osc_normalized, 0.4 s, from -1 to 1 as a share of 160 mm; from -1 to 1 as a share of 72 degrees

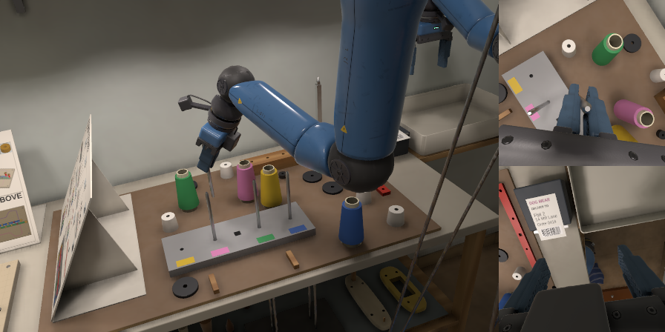R 577 -251 272, 0 0 -100, 0 -100 0, 94. L 472 406 197, 32 34 -88, 74 -67 0, 11. Base. Camera -410 529 694, 84 -21 -51, -30 -95 -10

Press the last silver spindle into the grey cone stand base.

[0.000, 0.000, 0.000, 0.000, 0.000, 0.000, -1.00, -0.332, 0.466, -0.224, 0.005, -0.002, 0.125, 1.00, 0.000, 0.000, 0.000]
